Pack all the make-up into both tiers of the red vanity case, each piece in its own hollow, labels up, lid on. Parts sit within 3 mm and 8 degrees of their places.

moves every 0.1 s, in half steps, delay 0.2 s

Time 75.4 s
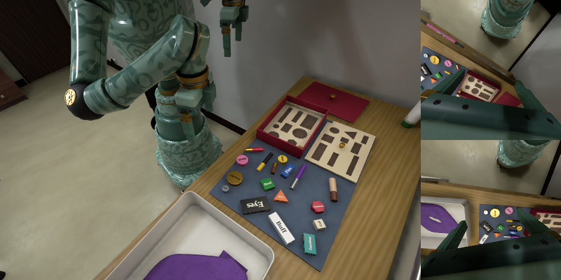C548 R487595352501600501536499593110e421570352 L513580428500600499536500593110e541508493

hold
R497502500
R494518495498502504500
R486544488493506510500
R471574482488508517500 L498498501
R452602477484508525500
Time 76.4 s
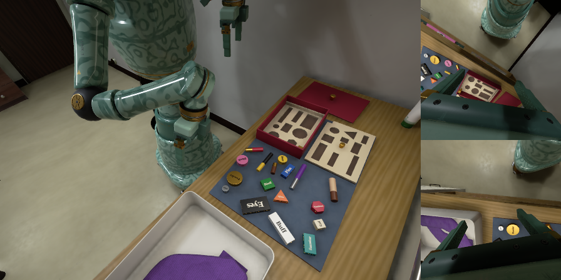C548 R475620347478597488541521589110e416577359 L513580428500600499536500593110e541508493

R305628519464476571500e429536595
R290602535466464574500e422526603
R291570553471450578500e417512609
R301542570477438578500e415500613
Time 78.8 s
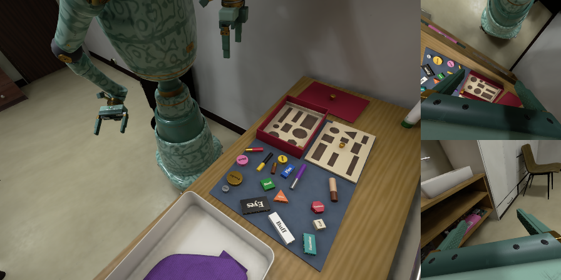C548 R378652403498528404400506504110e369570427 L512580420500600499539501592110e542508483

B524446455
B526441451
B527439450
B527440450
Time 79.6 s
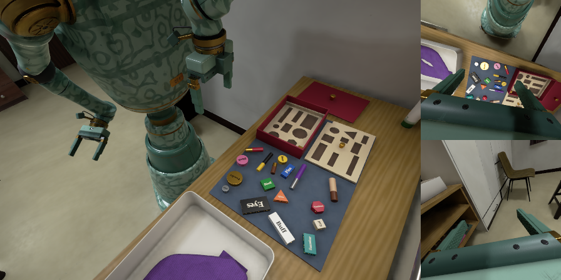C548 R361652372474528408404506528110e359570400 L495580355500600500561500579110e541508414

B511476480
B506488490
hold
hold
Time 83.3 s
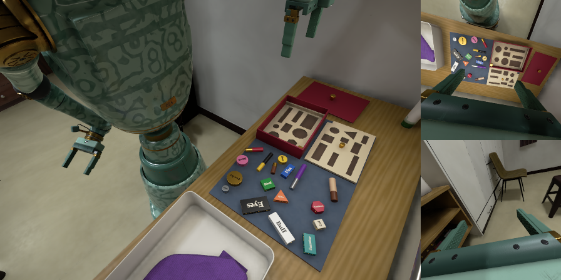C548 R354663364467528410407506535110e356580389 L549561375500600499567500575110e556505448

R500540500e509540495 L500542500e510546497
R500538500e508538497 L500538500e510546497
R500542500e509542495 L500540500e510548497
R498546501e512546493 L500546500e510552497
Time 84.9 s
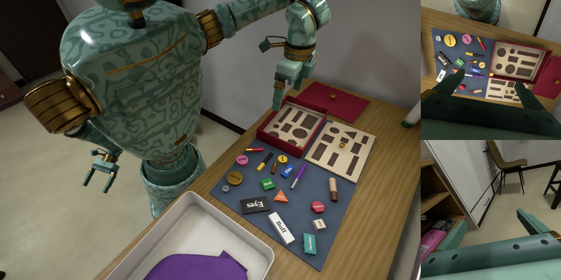C548 R353700364467528410407505535110e367616384 L549598375500600500567500575110e566545446

R500544500e521548491 L498544501e516554495
R500546500e524550492 L498544501e516556495
R500544500e523550490 L498542501e515556493
R500538500e517542492 L500534500e514550495
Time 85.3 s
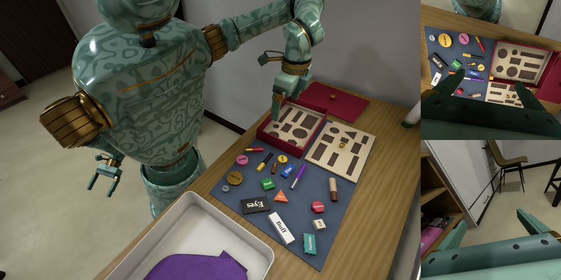C548 R354710364467528410407505535110e373629381 L549608375499600500567501575110e570559445

R500530500e509532495 L498526501e512542496
R500520500e508520497 L498514501499500498500e508530497
R502510499499500498500 Le504516499
L498500501
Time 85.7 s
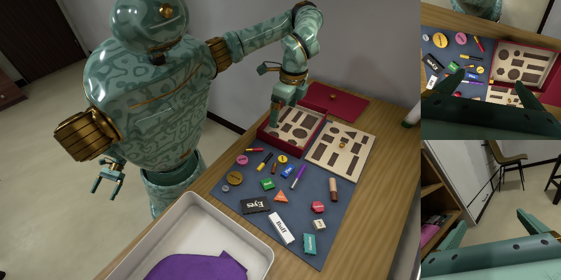C548 R354717364467528410407505536110e376637380 L549614375500600499567501575110e572568444

hold
hold
hold
L487504493500496500460
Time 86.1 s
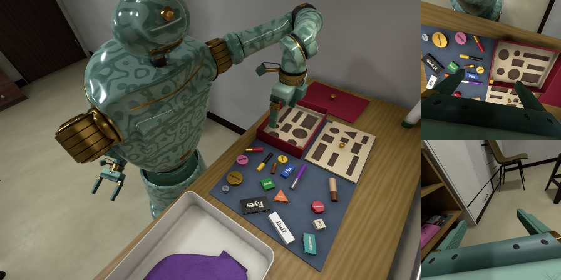C548 R354717364467528410407506536110e376637380 L549614375500600499567501575110e572568444

L473512481500490500460
L452526461502482499460
L437538448502476499489
L425548439500472500500
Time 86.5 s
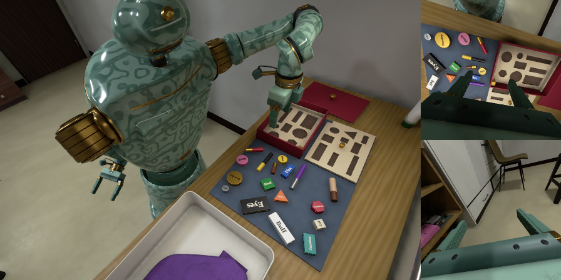C548 R354717364467528410407506536110e376637380 L545615373500600499563500578069e573569441

L424552437498472501500
L422554439498470501500
L422554439500470500500
L424558437500472500500
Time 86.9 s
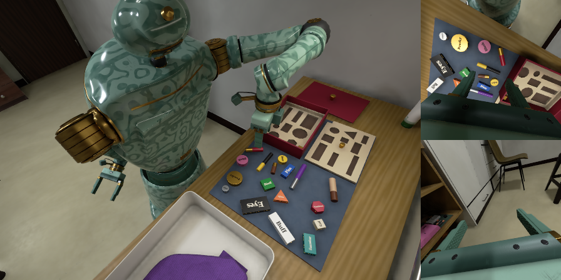C548 R354717364467528410407506536110e376637380 L528627359501600500544500590066e574574414

L428560442498474501500
L438562449498476501500
L450560458498480501500
L469548473498488501500
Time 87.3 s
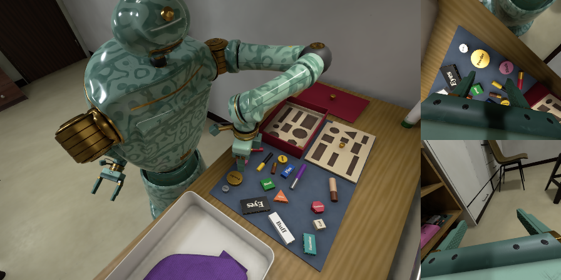C548 R354717364467528410407506536110e376637380 L514638348500600501528499596066e570580397

L484534489
L496516498
L500506500
hold
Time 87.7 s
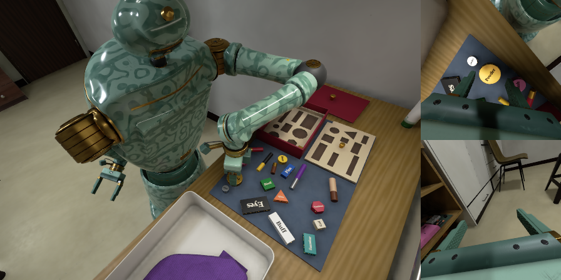C548 R354717364467528410407506536110e376637380 L509647344500600500521500598066e566588388

hold
L499510498
L498520497
L499526498499498498500
L499524498
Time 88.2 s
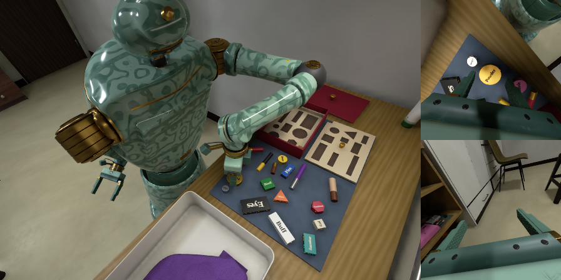C548 R354717364467528410407506536110e377637380 L509648343500600500521500598066e565589388

L498516501
hold
hold
hold
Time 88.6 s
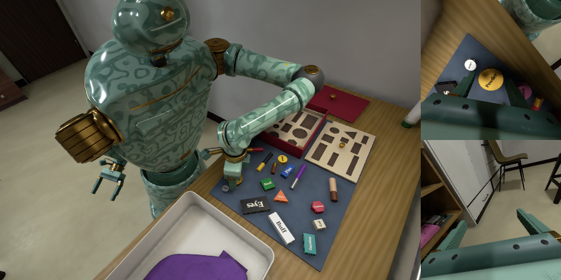C548 R354717364467528410407506536110e377637380 L508652343500600500520500598066e565591387

hold
L500498500500500500482
hold
L500500500
L500500500500500500494
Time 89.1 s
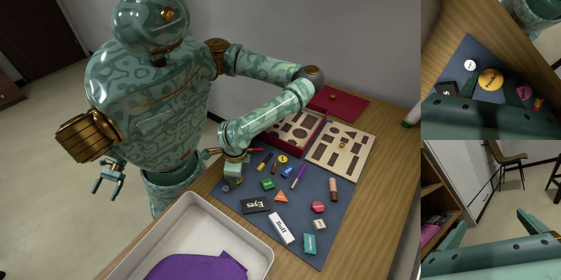C548 R354717364467528410407506536110e377637380 L509652343500600500520500598052e565591388

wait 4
L500484500
L502466503500502500500
L523446517500506500500
L546438533500510500500e527462555
L566446550501512502500
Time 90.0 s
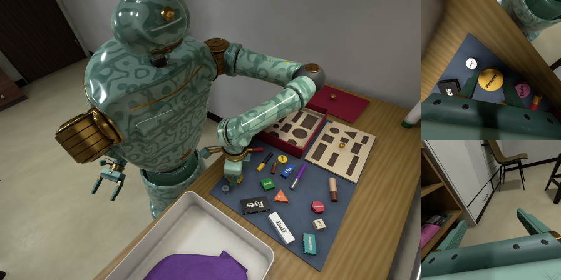C548 R354717364467528410407506536110e377637380 L509649343500600500520500598051e566589388

L579464560501516502500
L587478564500518500500
L588486566502518499500
L590490567502518499500
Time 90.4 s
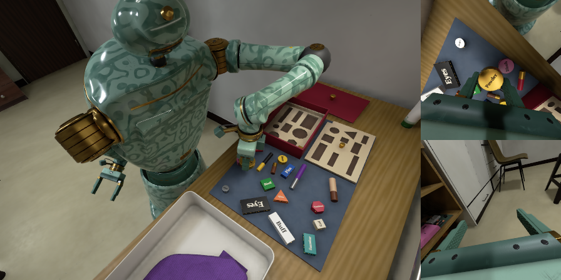C548 R354717364467528410407506535110e377637380 L521639352499600499529501596051e573582404

L591492566502518499500
L592494568502518499500
L592494568502520499500
L591494566502520499500
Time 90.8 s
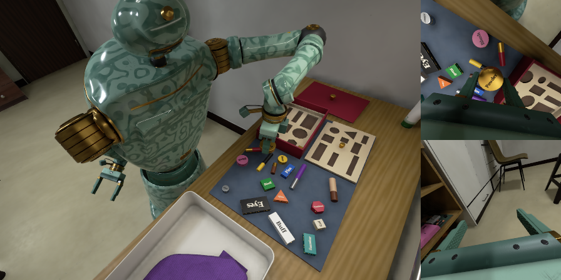C548 R354717364467528410407506536110e377637380 L540636366500600499541501591051e576578429

L591498566502518499500
L591508566500518497500
L586520563500518497500
L569540550502514499500
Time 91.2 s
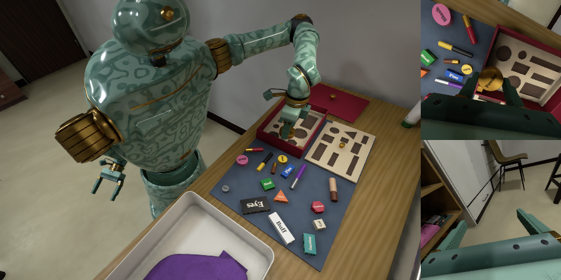C548 R354717364467528410407506536110e377637380 L561635381500600499555501584051e570579455

L550554535502508499500
L526550518502504499500
L508536507
L500518500
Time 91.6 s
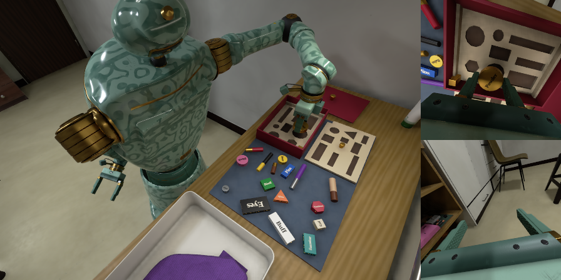C548 R354717364467528410407506536110e377637380 L574643390500600500562500579051e568582462

hold
hold
hold
hold
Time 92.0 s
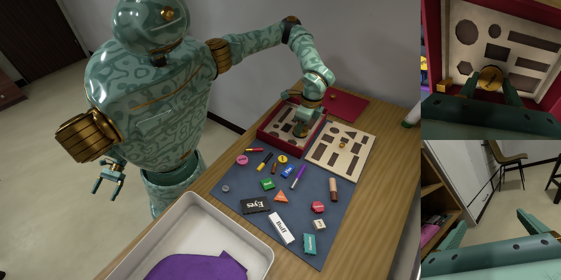C548 R354717364467528410407506536110e377637380 L575647391501600500562500578051e568583462

L500504500
L501508502
L501514502
L500516500
L500514500
L500510500
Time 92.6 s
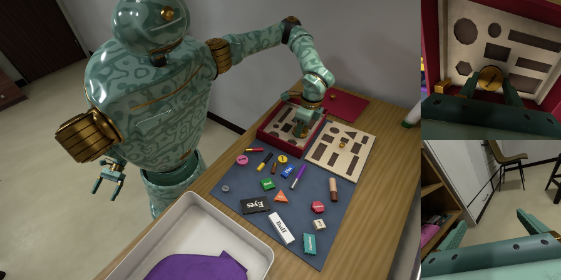C548 R354717364467528410407506536110e377637380 L575649391501600500562500578051e568584462

hold
hold
hold
L500500500500500500510
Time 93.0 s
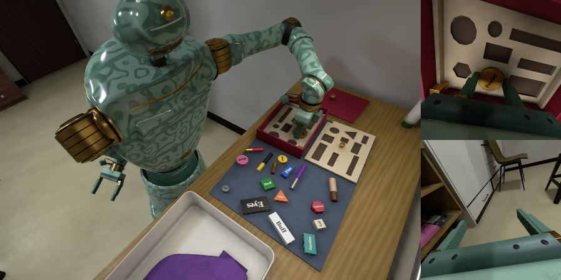C548 R354717364467528410407506536110e377637380 L575652391501600500562499578051e568585462

L500500500500500500508
hold
hold
L498490501
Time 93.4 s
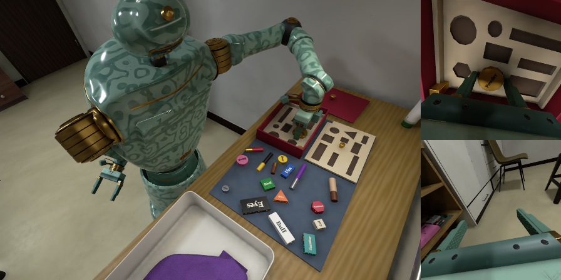C548 R354717364467528410407506536110e377637380 L575652391501600500562499578059e568585462

L498472501
L498452491500498500500
L498436474500494500500
L494436444500486500500
L491454413500476500500
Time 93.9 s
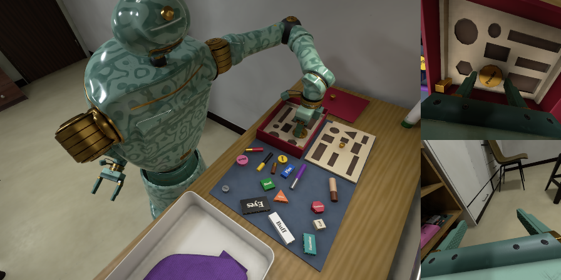C548 R354717364467528410407506536110e377637380 L575645389501600500561500579059e568582460

L488478393500470500500
L489494387500468500500
L489500385500468500500
L489506385500468500500
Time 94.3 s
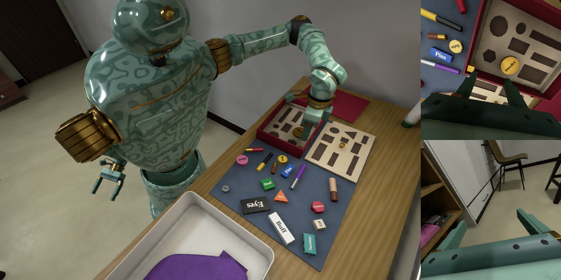C548 R354717364467528410407506536110e377637380 L573637371501600500546499589059e575579440

L488508383498468501500
L488510386497468500500
L488510386499468498500
L488514383499468498500
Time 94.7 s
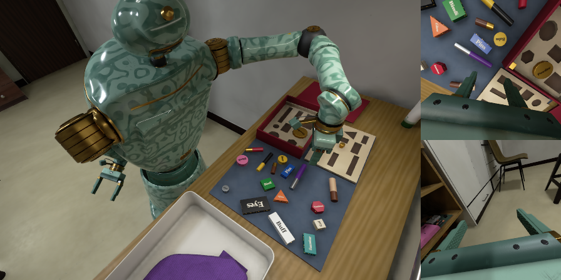C548 R354717364467528410407506536110e377637380 L571638350500600501527499596059e576579422

L490520389499470498500
L493530402499472498500
L495532428497480500500
L497532460497488500500
